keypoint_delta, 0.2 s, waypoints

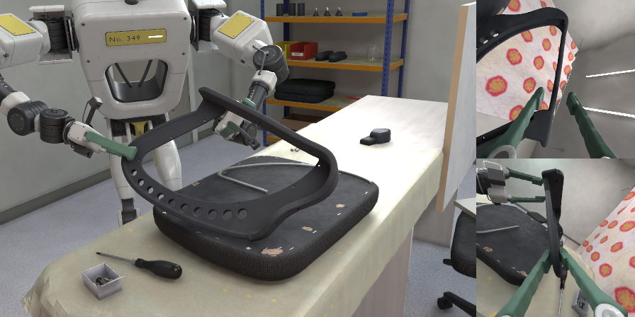R -267 367 1053, 88 20 -42, -22 -62 -75, 12. L -4 287 1082, 18 -34 -92, 58 -72 38, 50. Camera 580, -1 34 94, 100 4 0

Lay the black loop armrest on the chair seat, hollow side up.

R504509512495492485501506506 L522508545515478506477547486
